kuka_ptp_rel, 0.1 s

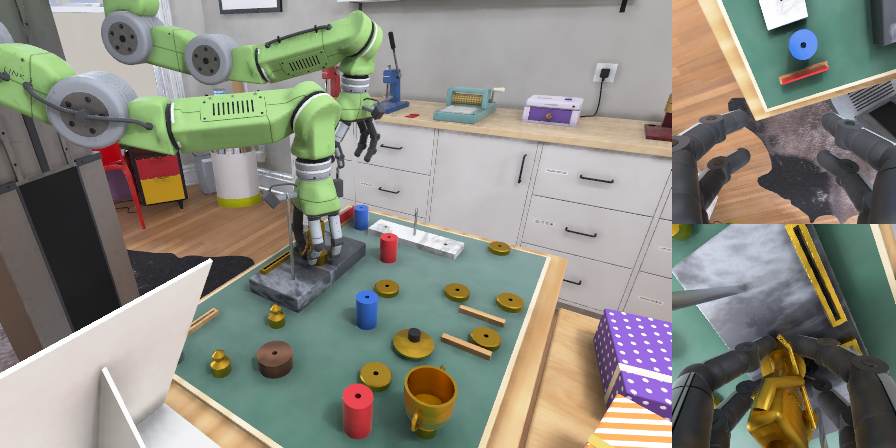R joints -27 10 38 45 35 -113 -71, 519 18 53, 2 -3 -100, -71 70 -3, 11, tips 19 -14 145, 18 14 145, -18 12 145, -18 -13 145. L joints 10 -8 72 40 48 -138 95, 506 290 156, -8 6 -99, -60 -80 0, 59, tips 18 38 146, 18 -38 146, -18 -38 146, -18 38 146. Torso joints 827. Base. Camera 738 -568 424, -27 85 -45, 96 29 -1

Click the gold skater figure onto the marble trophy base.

R: GRIP(0.0)
R: SET_index({index_x 0.0, index_y 1.9, index_z 0.6})
R: SET_middle({middle_x 0.0, middle_y 1.8, middle_z 1.4})
R: SET_ring({ring_x 0.0, ring_y -2.4, ring_z 1.5})
L: GRIP(59.7)
